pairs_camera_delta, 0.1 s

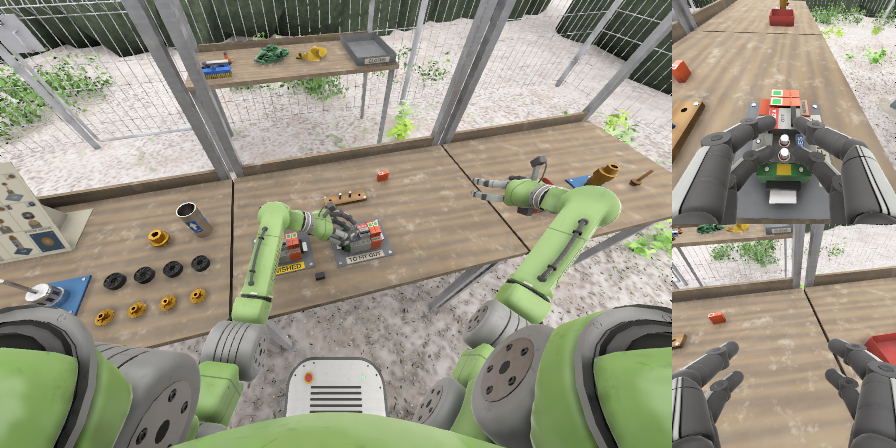R 470 -114 681, -7 -33 94, 100 -7 5, 93, tips 18 -55 147, 18 54 147, -18 54 147, -18 -55 146. L 48 18 742, 82 15 55, 24 79 -57, 17, tips 18 17 147, 18 -16 147, -18 -17 147, -18 17 146. Base. Head 0 54. Camera 701, 0 -58 -81

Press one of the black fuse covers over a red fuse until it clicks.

R: position x=+0 y=+0 z=+0 grip=+1 thumb thumb_x=+0 thumb_y=+0 thumb_z=+0 index index_x=+0 index_y=+0 index_z=+0 middle middle_x=+0 middle_y=+1 middle_z=+0 ring ring_x=+0 ring_y=-1 ring_z=+1 | L: position x=+0 y=+0 z=+0 grip=+2 thumb thumb_x=+0 thumb_y=+0 thumb_z=+0 index index_x=+0 index_y=-1 index_z=+0 middle middle_x=+0 middle_y=-1 middle_z=+0 ring ring_x=+0 ring_y=+0 ring_z=+0 | base forward=+0 left=+0 turn_left=+0.0
